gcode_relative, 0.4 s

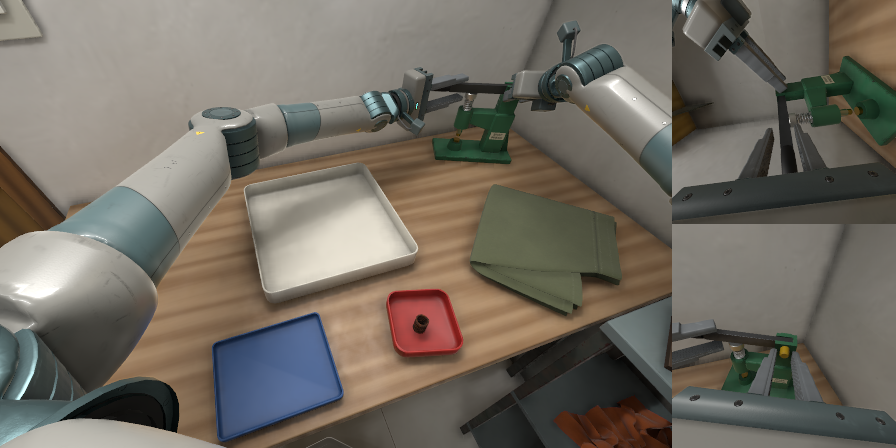R 984 -91 189, 81 23 -54, 27 -96 0, 27. L 970 43 193, 77 -63 0, 0 0 -100, 38. Base. Head 22 47. Camera 132 31 539, 63 26 -74, 38 -93 0

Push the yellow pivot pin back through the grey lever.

T1 G91 G1 X-2.0 Y-0.4 Z2.1 A0.0 B0.0 C0.0 S44.6
T2 G91 G1 X-2.1 Y1.8 Z-0.6 A0.0 B0.0 C0.0 S44.5
